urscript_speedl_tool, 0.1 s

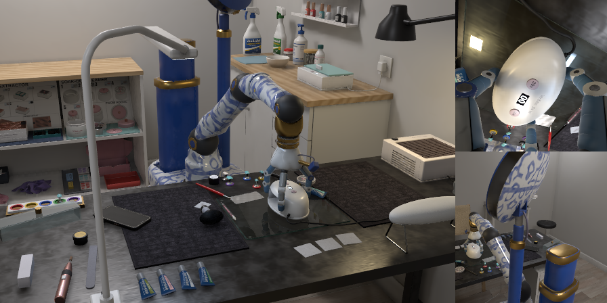R 163 617 1294, 0 100 0, -97 0 -24, 113, tips 0 -63 147, 55 32 147, -58 33 147. Base. Camera 1418, 0 35 94, 100 0 0

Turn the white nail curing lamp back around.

speedl(in_tool([0.008, 0.011, -0.005, -0.01, 0.00, -0.70]), a=5)
rq_move(80)
set_thumb([0.000, 0.000, 0.000])
set_index([0.000, 0.000, 0.000])
set_middle([0.000, 0.000, 0.000])
set_base([0.000, 0.000, 0.00])
